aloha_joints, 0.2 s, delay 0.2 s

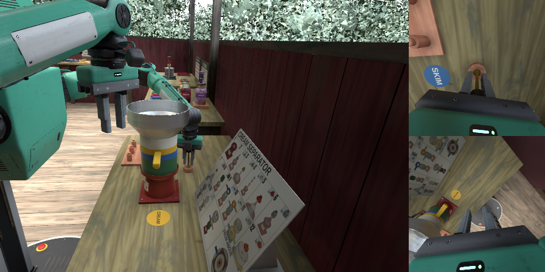R joints 129 61 -93 119 -58 107 -78, 417 -286 362, 0 -1 -100, -63 -78 0, 27. L joints 100 32 -115 93 97 -70 134, 620 162 34, 0 0 -100, 97 -24 0, 21. Torso joints 494. Base. Camera 532 -791 537, 15 92 -37, 99 -13 6
[1.738, 0.556, -2.015, 1.624, 1.700, -1.214, 2.344, 0.19, 2.250, 1.060, -1.631, 2.081, -1.012, 1.866, -1.367, 0.25, 0.494, 0.000, 0.000, 0.000]

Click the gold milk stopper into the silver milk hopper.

[1.753, 0.562, -2.005, 1.630, 1.711, -1.233, 2.342, 0.00, 2.250, 1.060, -1.631, 2.081, -1.012, 1.866, -1.366, 0.25, 0.494, 0.000, 0.000, 0.000]
